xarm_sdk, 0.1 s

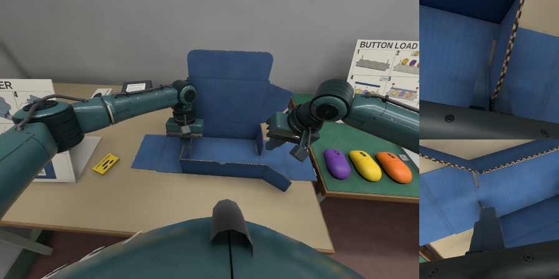R 455 -138 115, 24 27 -93, -4 96 27, 0. L 485 115 17, -27 0 -96, 0 100 0, 3. Base. Head 5 48. Camera 104 6 515, 67 5 -74, 8 -100 0
right.set_servo_cartesian([455.1, -138.0, 114.5, 163.7, 14.2, 178.1])
right.set_gripper_position(0)
left.set_servo_cartesian([484.9, 114.5, 17.0, -179.9, -15.9, 179.7])
left.set_gripper_position(21)
base.move(0.0, 0.0, 0.0)
head.move(4.6, 48.1)

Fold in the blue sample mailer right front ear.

right.set_servo_cartesian([419.8, -144.3, 112.8, 166.9, 13.0, 178.9])
left.set_servo_cartesian([483.7, 114.5, -0.6, -179.8, -17.1, 179.7])
left.set_gripper_position(31)
base.move(0.0, 0.1, 0.0)
head.move(4.5, 48.1)
